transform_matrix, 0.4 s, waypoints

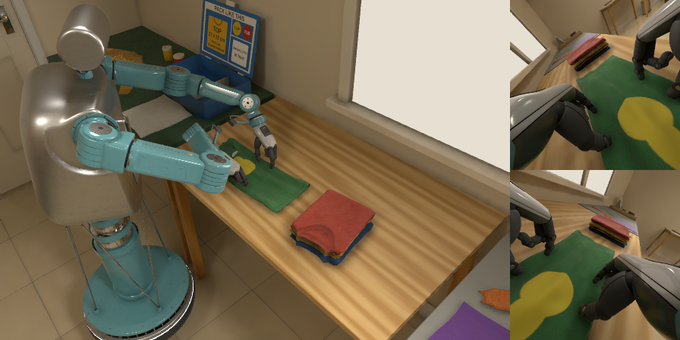R 475 -119 17, 29 11 -95, 39 -92 2, 31, tips 15 15 125, 15 79 126, 7 44 74. L 595 -68 18, -14 -8 -99, -39 92 -2, 32, tips 15 -14 124, 15 -79 125, 7 -43 74. Base. Camera 196 -1210 989, 23 73 -64, 93 -35 -7
right matrix: 0.872 0.392 0.293 0.475 0.379 -0.920 0.105 -0.119 0.310 0.019 -0.950 0.017; gripper: 0.031; thumb: 0.015 0.015 0.125; index: 0.015 0.079 0.126; middle: 0.007 0.044 0.074
left matrix: -0.910 -0.393 -0.135 0.595 -0.385 0.919 -0.080 -0.068 0.156 -0.021 -0.988 0.018; gripper: 0.032; thumb: 0.015 -0.014 0.124; index: 0.015 -0.079 0.125; middle: 0.007 -0.043 0.074
base: 0.000 0.000 0.000

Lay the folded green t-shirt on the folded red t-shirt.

right matrix: 0.873 0.393 0.291 0.475 0.379 -0.919 0.104 -0.119 0.308 0.019 -0.951 0.015; gripper: 0.027; thumb: 0.015 0.020 0.124; index: 0.015 0.074 0.125; middle: 0.007 0.044 0.073
left matrix: -0.910 -0.393 -0.136 0.595 -0.385 0.919 -0.080 -0.067 0.156 -0.020 -0.987 0.016; gripper: 0.028; thumb: 0.015 -0.018 0.124; index: 0.015 -0.075 0.125
